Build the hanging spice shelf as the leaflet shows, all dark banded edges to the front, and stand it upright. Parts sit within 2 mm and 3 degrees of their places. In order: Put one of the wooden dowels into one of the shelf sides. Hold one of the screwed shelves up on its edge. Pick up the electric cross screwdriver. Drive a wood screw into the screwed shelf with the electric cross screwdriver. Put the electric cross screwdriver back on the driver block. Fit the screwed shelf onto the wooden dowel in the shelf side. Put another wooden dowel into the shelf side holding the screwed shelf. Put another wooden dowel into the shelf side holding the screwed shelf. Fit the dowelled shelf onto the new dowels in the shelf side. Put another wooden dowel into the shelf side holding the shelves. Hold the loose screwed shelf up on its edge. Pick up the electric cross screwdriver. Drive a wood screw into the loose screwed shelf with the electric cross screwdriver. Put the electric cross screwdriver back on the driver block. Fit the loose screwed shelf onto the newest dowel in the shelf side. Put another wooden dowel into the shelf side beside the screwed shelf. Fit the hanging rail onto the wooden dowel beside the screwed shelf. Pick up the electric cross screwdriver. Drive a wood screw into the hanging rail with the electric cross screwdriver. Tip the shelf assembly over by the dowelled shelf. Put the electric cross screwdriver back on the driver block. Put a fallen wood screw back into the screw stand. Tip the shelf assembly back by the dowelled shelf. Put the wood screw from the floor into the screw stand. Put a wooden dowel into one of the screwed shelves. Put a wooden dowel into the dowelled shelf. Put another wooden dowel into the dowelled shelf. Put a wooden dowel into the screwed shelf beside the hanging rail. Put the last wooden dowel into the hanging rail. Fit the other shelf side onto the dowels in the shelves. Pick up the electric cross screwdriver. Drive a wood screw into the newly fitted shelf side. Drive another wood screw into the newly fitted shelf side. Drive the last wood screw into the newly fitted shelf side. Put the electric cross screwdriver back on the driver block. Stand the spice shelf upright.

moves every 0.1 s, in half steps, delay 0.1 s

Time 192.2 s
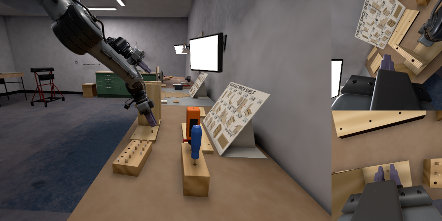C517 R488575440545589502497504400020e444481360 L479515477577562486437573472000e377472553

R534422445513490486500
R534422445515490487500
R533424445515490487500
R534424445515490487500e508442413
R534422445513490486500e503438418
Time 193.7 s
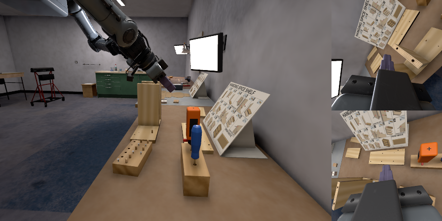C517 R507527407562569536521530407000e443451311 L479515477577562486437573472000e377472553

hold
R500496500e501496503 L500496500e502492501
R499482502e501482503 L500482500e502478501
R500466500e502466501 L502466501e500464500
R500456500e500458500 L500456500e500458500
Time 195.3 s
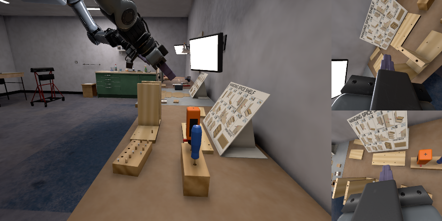C517 R507516408562569536521529407000e443439313 L479504477577562486437573472000e379460554

B515518495
B520524493
B524529491
B528533490
B531538488
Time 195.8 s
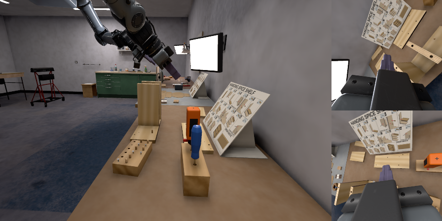C517 R514516419563569535519530406000e448439326 L488504489577562484436573473000e391460570

B535542487
B538545486
B540547485
B542550485
B544552484
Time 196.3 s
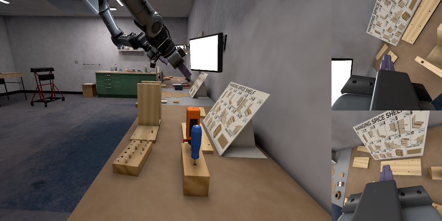C517 R529516439565569531514530405000e458439351 L506504510576562480435573477000e414460597

B545553484
B545554483
B545554483
B545553484
B544552484
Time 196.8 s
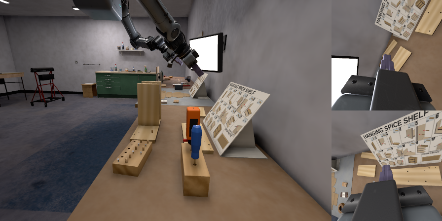C517 R548516463567569527508530405000e472439380 L530504536575562475434573481000e444460628

B543550484
B540548485
B537545487
B535541488
B532537489
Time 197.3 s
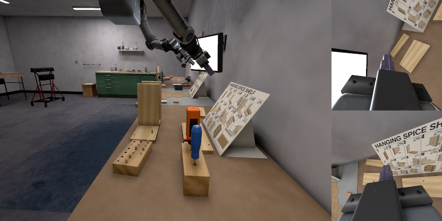C517 R567516483568569523502530405000e486439404 L553504557573562471433573485000e471460653

B528533490
B523528491
B519523492
B514518494
B510512497
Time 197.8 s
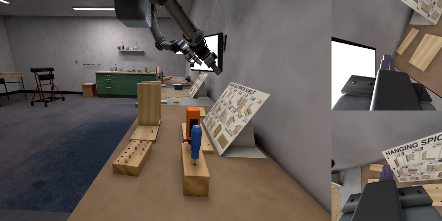C517 R578516495569569521499530404000e494439417 L567504569572562469432573487000e487460667

B505506499
hold
hold
hold
hold
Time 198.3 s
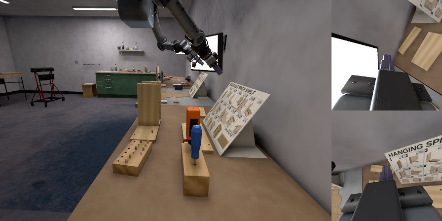C517 R580516496569569521499530404000e495439418 L569504570572562468432573487000e489460668

R493540510499504506500 L505542509501500507500
R485580522500508513500 L510582516502498514500
R480594528501508516500 L511596523503498517500
R482592525499508515500e520542542 L512596521503498517500
R483592523499508515500e521542545 L513596519503498517500
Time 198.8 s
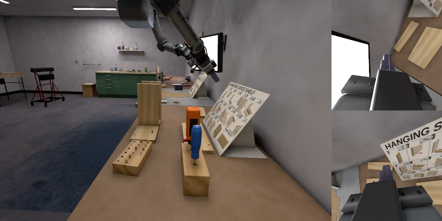C517 R577532501563576517491529405000e498449427 L571521574566569470426566488000e489463665

R482592525499510515500e516544547 L510594520505498518500
R482592525499510515500e511546552 L510594520505498518500
R481590526499508515500e509544555 L512594521503498517500
R482590525501508516500e509542557 L512594521503498517500
R483588523501508516500e508542559 L510594520503498517500
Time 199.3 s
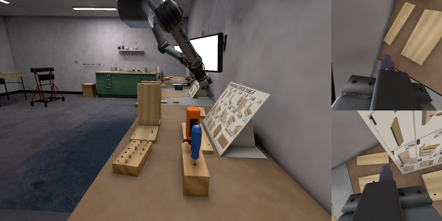C517 R572558508553584512479527406000e502461441 L575548580554580474416553488000e492469656

R485584522500508513500e505538560 L509594519503498517500
R485580517499506511500e503534559 L509592519503498517500
R490572511498504508500 L510586516504500515500
R496560505 L507580512503500512500
R497534501 L505572509
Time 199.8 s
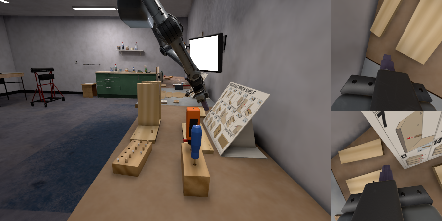C517 R569580512544589509471524407000e503470457 L578573584542588477409540489000e499473642

R498510499 L501564507502498505500
L501538503
hold
R501500503
hold
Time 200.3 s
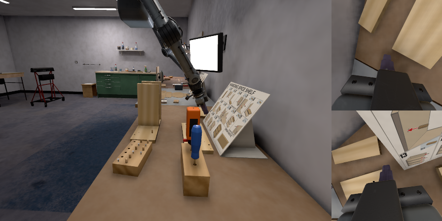C517 R569583512544589509471524407000e503471458 L578584586539589478408538489000e501475636

hold
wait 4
R499500497 L498502499
hold
L499500497
hold
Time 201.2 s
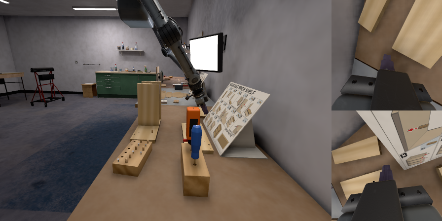C517 R569583512544589509471524407000e502471458 L578584585539589478408538488000e501475635

hold
R499518506 L498518495
R499536513502502501500 L499534488499502497500
R499540513 L497536488
R500530509 L498530490
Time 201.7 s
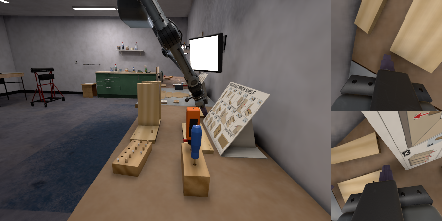C517 R568589514544589510470525408000e502473464 L578590584540589478408538489000e502477629

R503518508 L499520493
R500510504 L499510493
R499504506 L498504495
R499502506 L499500493
R502500505
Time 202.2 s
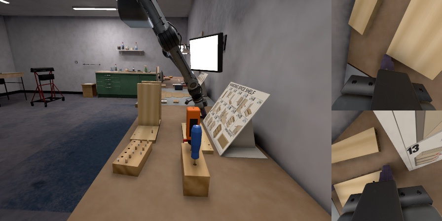C517 R569592516544589510470525408000e502475469 L578592582540589478408539489000e503477625

L499500493
R502500505
R502498505 L499498493
R499492506 L497492492
R499484506 L497484492
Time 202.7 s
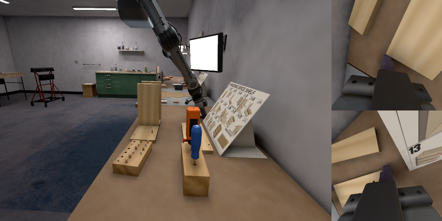C517 R569592516544589509470524408000e502475468 L578592582540589479408539489000e502477626

R497474507e507488475 L494476493
R494466508e506486468 L492468494
R491458509e501488461 L486460496
R484454510 L481454498
R477450511 L474452499
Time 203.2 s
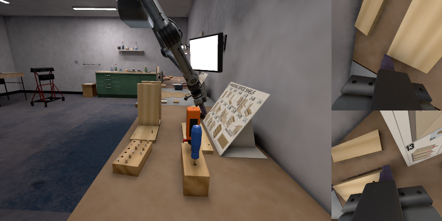C517 R566582516544589509470524408000e502471459 L575583582540589479408539489000e498476637

R468450512 L468452498
R463454513 L461454499
R458458514 L455460501
R451464515e488490468 L451466501
R447470515 L446472501e473486543
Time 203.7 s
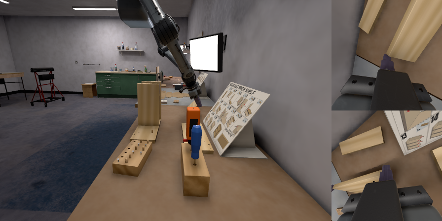C517 R555571518544589508470524408000e498469448 L564571584540589479409539489000e490473651

R447478515 L444480502
R447488515 L444490502
R452496513 L448498502
R458500514 L455502501
R468504512 L465506499
